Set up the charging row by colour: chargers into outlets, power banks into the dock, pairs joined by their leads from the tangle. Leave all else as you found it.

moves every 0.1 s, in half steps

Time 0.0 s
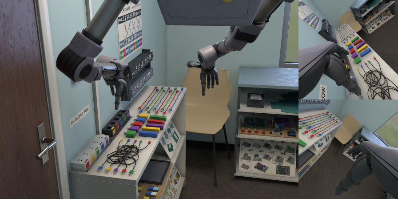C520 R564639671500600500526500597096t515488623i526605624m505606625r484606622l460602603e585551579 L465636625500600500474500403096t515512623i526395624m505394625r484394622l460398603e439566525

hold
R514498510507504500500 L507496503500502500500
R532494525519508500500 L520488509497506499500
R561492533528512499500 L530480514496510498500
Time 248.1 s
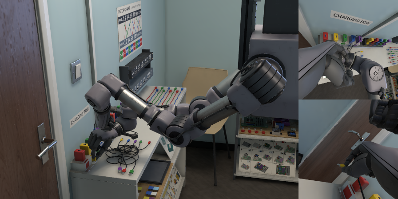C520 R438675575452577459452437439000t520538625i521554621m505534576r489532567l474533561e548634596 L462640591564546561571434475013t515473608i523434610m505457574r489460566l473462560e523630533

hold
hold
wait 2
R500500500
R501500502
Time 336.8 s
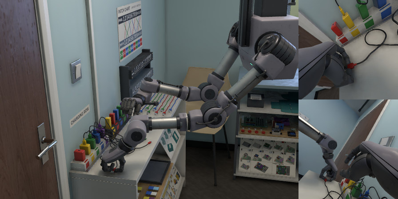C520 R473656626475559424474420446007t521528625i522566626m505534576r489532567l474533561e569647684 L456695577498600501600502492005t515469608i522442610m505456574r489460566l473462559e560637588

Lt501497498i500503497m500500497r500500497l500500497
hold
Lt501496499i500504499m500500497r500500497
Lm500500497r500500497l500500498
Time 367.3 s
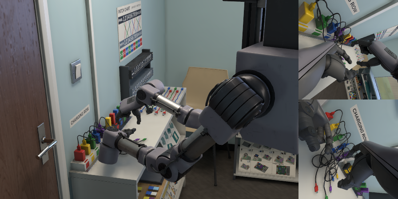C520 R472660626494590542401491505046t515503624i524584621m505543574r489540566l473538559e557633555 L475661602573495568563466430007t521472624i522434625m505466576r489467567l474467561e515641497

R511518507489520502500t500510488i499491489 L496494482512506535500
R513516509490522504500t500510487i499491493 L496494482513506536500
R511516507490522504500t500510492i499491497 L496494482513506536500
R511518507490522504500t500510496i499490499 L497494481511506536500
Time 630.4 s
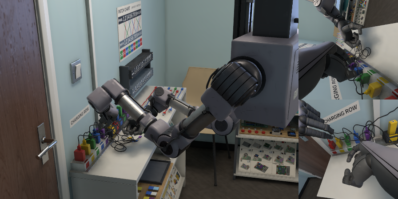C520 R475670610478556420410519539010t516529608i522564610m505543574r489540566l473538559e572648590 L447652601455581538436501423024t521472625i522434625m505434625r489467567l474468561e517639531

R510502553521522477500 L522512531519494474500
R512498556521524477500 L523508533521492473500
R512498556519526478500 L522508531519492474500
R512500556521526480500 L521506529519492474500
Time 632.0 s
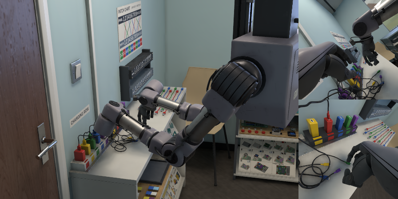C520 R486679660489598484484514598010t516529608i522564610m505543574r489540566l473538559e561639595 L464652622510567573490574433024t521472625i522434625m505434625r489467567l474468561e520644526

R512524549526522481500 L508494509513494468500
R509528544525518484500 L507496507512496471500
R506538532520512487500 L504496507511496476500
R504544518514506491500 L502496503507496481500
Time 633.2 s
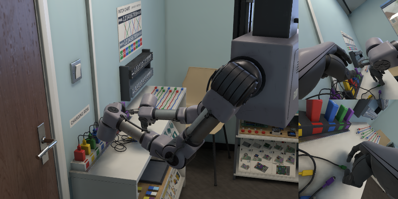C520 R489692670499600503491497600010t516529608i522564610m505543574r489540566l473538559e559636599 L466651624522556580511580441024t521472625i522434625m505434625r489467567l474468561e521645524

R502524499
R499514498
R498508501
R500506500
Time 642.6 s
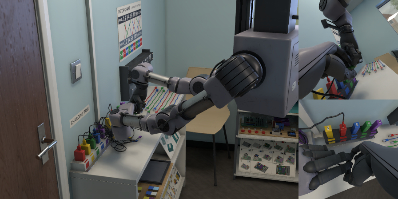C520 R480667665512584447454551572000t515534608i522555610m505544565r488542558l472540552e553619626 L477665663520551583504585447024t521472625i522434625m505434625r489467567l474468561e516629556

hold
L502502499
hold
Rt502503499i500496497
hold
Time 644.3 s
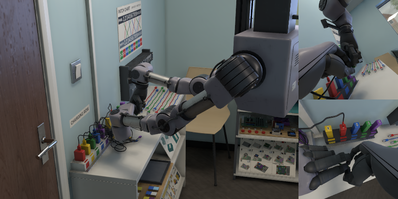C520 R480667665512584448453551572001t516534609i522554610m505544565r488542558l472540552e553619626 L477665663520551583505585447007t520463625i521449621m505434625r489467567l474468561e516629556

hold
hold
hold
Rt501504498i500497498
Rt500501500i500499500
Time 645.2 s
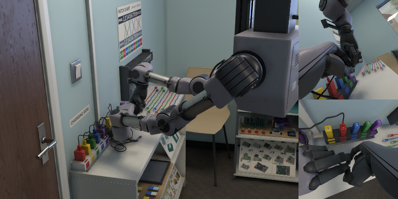C520 R480667665512584447454551572003t516532609i522555609m505544565r488542558l472540552e553619626 L477665663520551583504585447006t520462625i521448621m505434625r489467567l474468561e516629556

Rt500496500i500504500
Rt500493500i501509500m500499503r500499502l500499502
Rm500499506r500499505l500499504
Rt500498499i500504500m500500506r500499506l500498505
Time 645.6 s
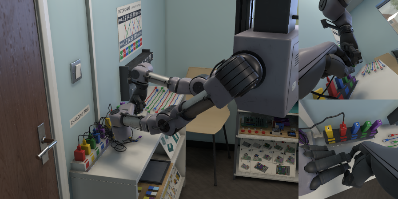C520 R480667664512584447454551572013t516526609i522564609m505543569r489541561l473539555e553619626 L477665663520551583504585447006t520461624i521447621m505434625r489467567l474468561e516629556

Rt500502499m500500505r500499505l500499505
Rt500503500m500500504r500499503
Rr500500502l500500502
R502498503
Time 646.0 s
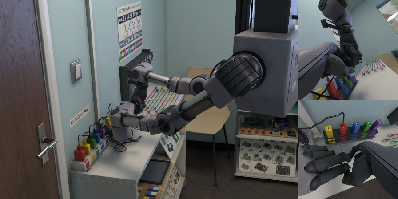C520 R480667665512584447454551572010t516529608i522564609m505543574r489540565l473538559e553619626 L477665663520551583504585447006t520461624i521447621m505434625r489467567l474468561e516629556

R507496507
R511492514
R518486522
R522476531
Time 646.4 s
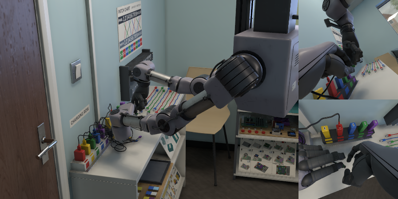C520 R483665668511584448454551572010t516529609i522564609m505543574r489540566l473538559e554620627 L477665663520551583504585447006t520461624i521447621m505434625r489467567l474468561e516629556

R525470536
R516478525
hold
R500500500
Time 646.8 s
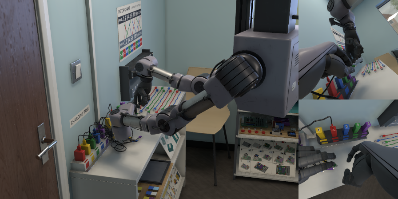C520 R486661672512584447454551572010t516529609i522564609m505543574r489540566l473538559e556620631 L477665663520551583504585447006t520461624i521447621m505434625r489467567l474468561e516629556

hold
hold
hold
hold
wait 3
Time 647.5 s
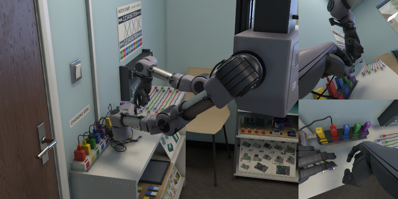C520 R486661672512584447454551572010t516529609i522564609m505543574r489540566l473538559e556620631 L477665663520551583504585447006t520461624i521447621m505434625r489467567l474468561e516629556

L497498499496502509500
R502498503 L493496497492506517500
R510486520 L488494496489508524500
R517470539498500501500 L482492495487508527500
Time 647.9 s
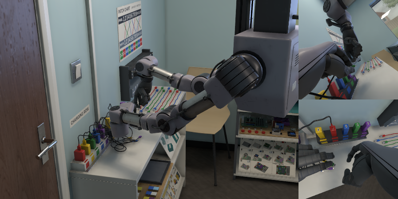C520 R487660674512584447454551572010t516529609i522564609m505543574r489540566l473538559e556620632 L476665662517557580494582443006t520461624i521447621m505434625r489467567l474468561e516629557

R519462545496498505500 L481494496484508531500
R516466533493492511500 L479494492482506532500
R503492493487488517500 L475492490484506534500
R486520452482486523500 L474492488482504532500
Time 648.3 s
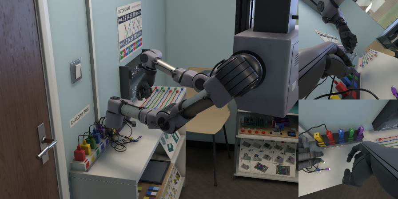C520 R489654680509583445448551568010t516529609i522564609m505543574r489540566l473538559e559619638 L471664661507568573475572435006t520461624i521447621m505434625r489467567l474468561e516628558

R476536425480486524500 L471492488482504532500
R476536416479484527500 L471492488481504533500
R476534413479486527500 L472492489482504532500
R479530410479488527500 L472492489482504532500
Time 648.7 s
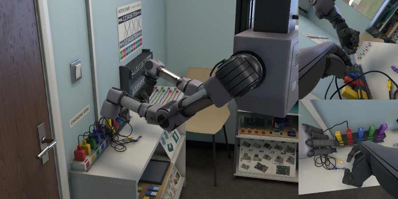C520 R484661662500574432430548553010t516529609i522564609m505543574r489540566l473538559e563630631 L464662657490577563456553428006t520461624i521447621m505434625r489467567l474468561e516626560

R483526405478490525500 L473492487482506532500
R486522403477490527500 L473490487481506533500
R489516408477492527500 L474488488482504532500
R494508416477494524500 L475488490485504528500
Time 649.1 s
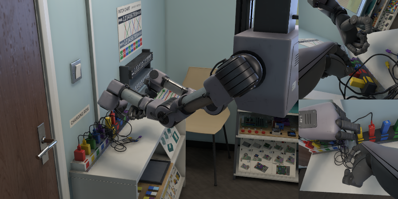C520 R481665641492561421418541540010t516529609i522564609m505543574r489540566l473538559e569639621 L457660654474581553443531424006t520461624i521447621m505434625r489467567l474468561e516624562

R499502430479496520500 L480490491486504523500
R498500444483498518500 L483492492487502517500
R500500469490498511500 L491494496493502511500
R501500490
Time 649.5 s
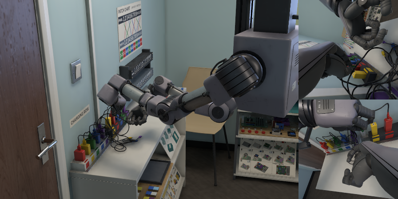C520 R480665629487550415413535534010t516529609i522564609m505543574r489540566l473538559e573644614 L454659652464581547438517424006t520461624i521447621m505434625r489467567l474468561e517622564

L498498501
hold
hold
hold
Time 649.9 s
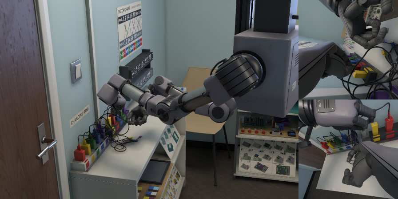C520 R480665629488550414412535533010t516529609i522564609m505543574r489540566l473538559e573644614 L453659652464580547437517424006t520461624i521447621m505434625r489467567l474468561e516622564

B500497502
B500492504
B501484508
B501478511
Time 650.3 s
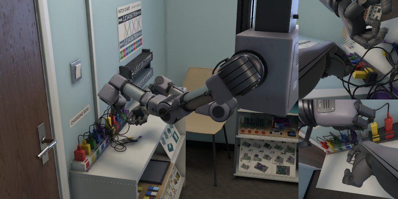C520 R481665631489550414412535532010t516529609i522564609m505543574r489540566l473538559e574644616 L454659653463581547439517423006t520461624i521447621m505434625r489467567l474468561e518622565

B502471514
B502466517
B502460520
B503454523
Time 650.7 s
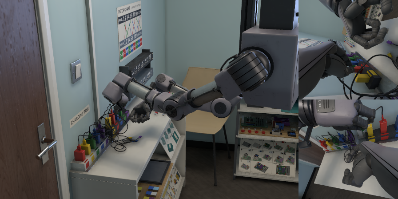C520 R484665637494550414410535527010t516529609i522564609m505543574r489540566l473538559e578644627 L456659659461580545443517420006t520461624i521447621m505434625r489467567l474468561e524622574

B503450525
B504445527
B504440530
B504437532
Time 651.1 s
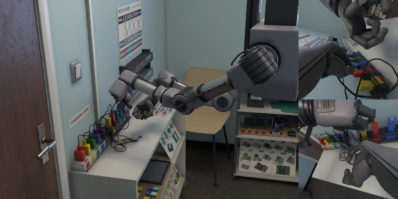C520 R489665649501550414408535520010t516529609i522564609m505543574r489540566l473538559e582644645 L459659668457580541450517415006t520461624i521447621m505434625r489467567l474468561e533622588

B505433534
B505430535
B506427536
B506426537
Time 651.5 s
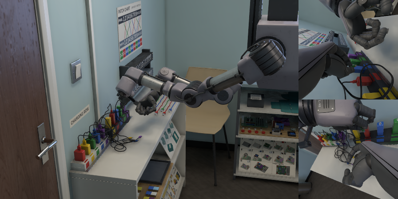C520 R493665663510550414407535510010t516529609i522564609m505543574r489540566l473538559e586644669 L461659679453580537459517410006t520461624i521447621m505434625r489467567l474468561e543622606

B506425538
B505426537
B505425538
B506425538
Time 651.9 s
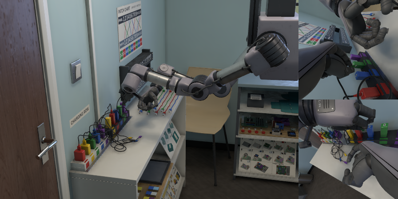C520 R496665678519550416406535500010t516529609i522564609m505543574r489540566l473538559e588644695 L463659690449580531469517406006t520461624i521447621m505434625r489467567l474468561e552622628

B506426537
B506428536
B505431535
B505433534
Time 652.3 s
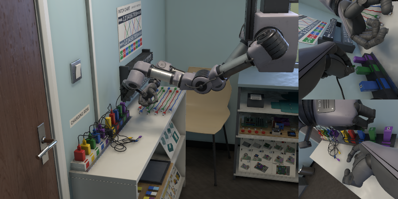C520 R497665693528550418407535490010t516529609i522564609m505543574r489540566l473538559e587644720 L462659702446580526479517404006t520461624i521447621m505434625r489467567l474468561e558622649

B504436532
B504441529
B504445527
B503450525
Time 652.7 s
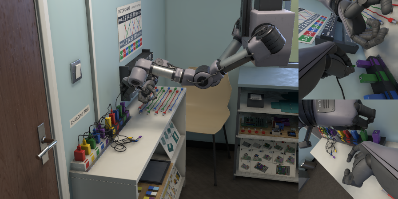C520 R496665706535550421408535482010t516529609i522564609m505543574r489540566l473538559e583644741 L461659712444580521488517402006t520461624i521447621m505434625r489467567l474468561e562622668

L499500498 B503455523
B503459521
B502465518
B501471514
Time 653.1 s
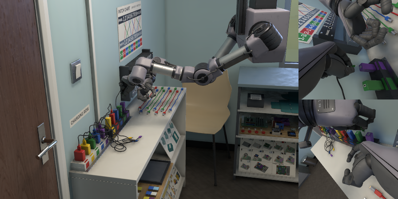C520 R495665714539550423409535477010t516529609i522564609m505543574r489540566l473538559e580644755 L460659717443580518493517402006t520461624i521447621m505434625r489467567l474468561e563622681

B501477511
B501484508
B501490505
hold
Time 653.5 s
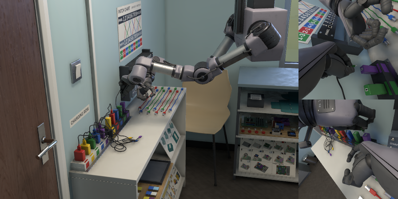C520 R495665718541550424410535475010t516529609i522564609m505543574r489540566l473538559e578644761 L459659720443580516495517402006t520461624i521447621m505434625r489467567l474468561e563622686

hold
L501500497498500501500
R501506502 L496500490492500503500
R502512503 L491500482484500505500
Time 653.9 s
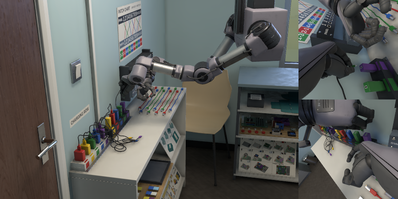C520 R495666717541550424410535475010t516529609i522564609m505543574r489540566l473538559e579644761 L459659718442580513495513401006t520461624i521447621m505434625r489467567l474468561e563622687

R502518503 L486498471476500510500
R501518502500502500500 L485498462470500512500
R502518503 L484498460468498513500
R504516502 L487502464471498511500
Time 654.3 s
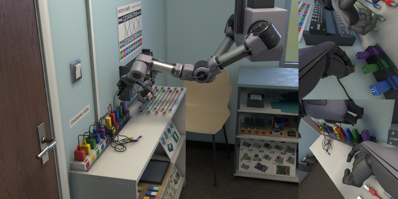C520 R495670718540550424410535475010t516529609i522564609m505543574r489540566l473538559e580645761 L456658710435576497495492400006t520461624i521447621m505434625r489467567l474468561e563621688

R504516502 L491514475478500507500
R504514502500502500500 L495524484486500504500
R501508502 L499520494
hold
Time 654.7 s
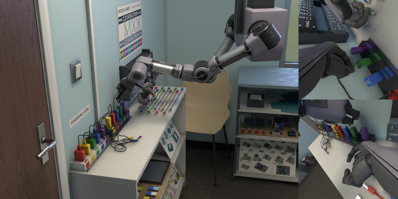C520 R496672718540550423409535476010t516529609i522564609m505543574r489540566l473538559e581646762 L455662707433574491496484401006t520461624i521447621m505434625r489467567l474468561e563621688

hold
hold
R500500500 L500500500
L500502500
L498508501502496499500
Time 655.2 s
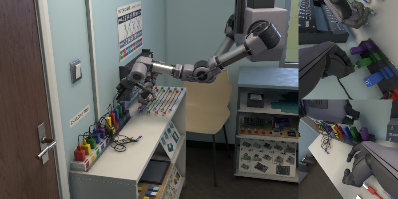C520 R496672718540550423409535476010t516529609i522564609m505543574r489540566l473538559e581646762 L455662707433574490496484401006t520461624i521447621m505434625r489467567l474468561e563621688

L497512502505492497500
L498510504
hold
hold
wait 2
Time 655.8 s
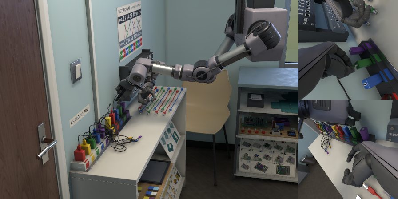C520 R496672718540550423409535476010t516529609i522564609m505543574r489540566l473538559e581646762 L454664707435575490499486401006t520461624i521447621m505434625r489467567l474468561e563620688

L500502500498500501500
L501504502497502502500
L501506502
L500506500500500500500
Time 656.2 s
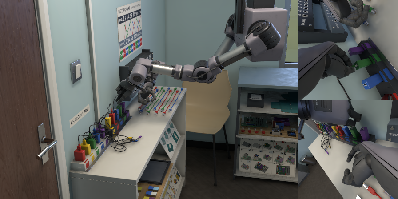C520 R496672718540550423409535476010t516529609i522564609m505543574r489540566l473538559e581646762 L454664708434574489498484401006t520461624i521447621m505434625r489467567l474468561e563621688

L499506498502500499500
L502506499502500499500
L502508499502500499500
L502510499503500498500
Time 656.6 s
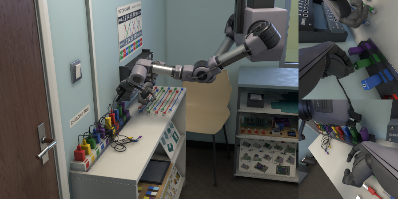C520 R496672718540550423409535476010t516529609i522564609m505543574r489540566l473538559e581646762 L454665708434575490498486401006t519461624i521447621m505434625r489467567l474468561e563621688

hold
hold
L503508498500500500500
hold
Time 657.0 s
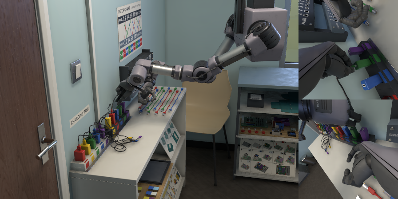C520 R496672718540550423409535476010t516529609i522564609m505543574r489540566l473538559e581646762 L454665708434575491498487401006t519461624i521447621m505434625r489467567l474468561e563621687

hold
hold
Lt503495499m500507500
Lt505492498m500521490
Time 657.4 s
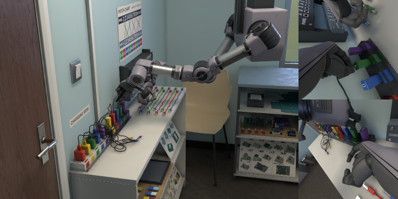C520 R496672718540550423409535476010t516529609i522564609m505543574r489540566l473538559e581646762 L454665708434575491498487401006t520465625i521450620m505438625r489467567l474468561e563621687

Lt506488496m500521489
L502506499t506478492m500514491
Lt505470487
Lt504464482m500502499
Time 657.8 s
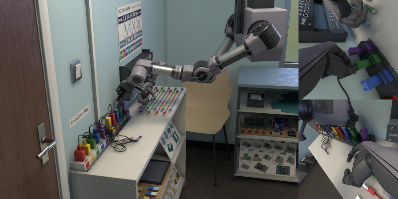C520 R496672718540550423409535476010t516529609i522564609m505543574r489540566l473538559e581646762 L454665708434575491498487401000t522465626i521451620m505456614r489467567l474468561e563621688

Lt504459477
hold
hold
hold
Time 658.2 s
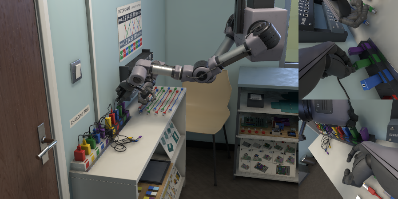C520 R496672718540550423409535476010t516529609i522564609m505543574r489540566l473538559e581646762 L454665708434575491498487401000t522462624i521449621m505456614r489467567l474468561e563621687

L501506502497500492500
L499506503496500486500
L499508503497500488500
L502512499
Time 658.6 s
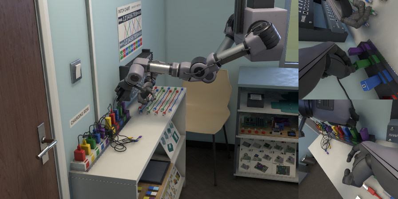C520 R496672718540550423409535476010t516529609i522564609m505543574r489540566l473538559e581646762 L454665708439579490497485401000t522462624i521448621m505456614r489467567l474468561e559616687

L504514500
L504518500
hold
Lt499494499
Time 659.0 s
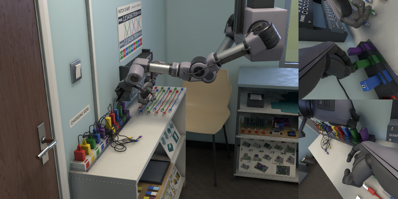C520 R496672718540550423409535476010t516529609i522564609m505543574r489540566l473538559e581646762 L454666708439579490497485401000t522462624i521449620m505457614r489467567l474468561e559615687

L506514499t499490498m500501499
Lt499486497m500502499
Lt501476493m500501499
Lt502468489
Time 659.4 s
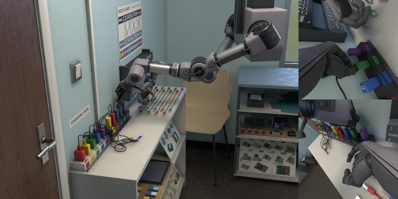C520 R496672719540550423409535476010t516529609i522564609m505543574r489540566l473538559e581646762 L454666709439579490497485401000t519467626i521453618m505458613r489467567l474468561e559616687

Lt504462484m500499501
hold
hold
L505514497
L505520497t503488495m500500499
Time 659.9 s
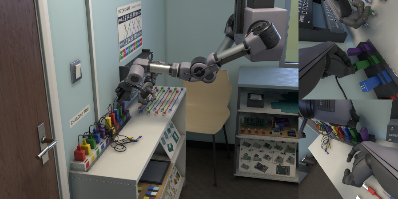C520 R496672718540550423409535476010t516529609i522564609m505543574r489540566l473538559e581646762 L454666708439579490498485401000t519465626i521451619m505457614r489467567l474468561e560616687

L505524497t505482491m500501499
L507526496t506476487
L507522493t507467482m500499501
L509526492t507460478m500498502
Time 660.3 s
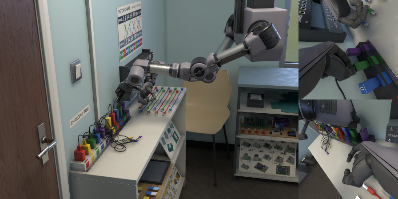C520 R495672719540550423409535476010t516529609i522564609m505543574r489540566l473538559e581646762 L454668709439578490497485401000t520468624i521454618m505459612r489467567l474468561e560616687

Lt507459479m500496504
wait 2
Lt505462480m500501499
Lm500502497
Lm500503497
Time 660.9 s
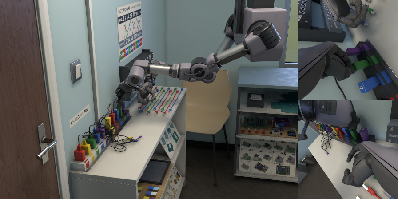C520 R495672718540550423409535476010t516529609i522564609m505543574r489540566l473538559e581646762 L454668708439578490498485401000t520465624i521451619m505457613r489467567l474468561e560616687

L507518496m500503497
L505512497499500498500m500502499
L503506498500500500500m500500501
L502502499
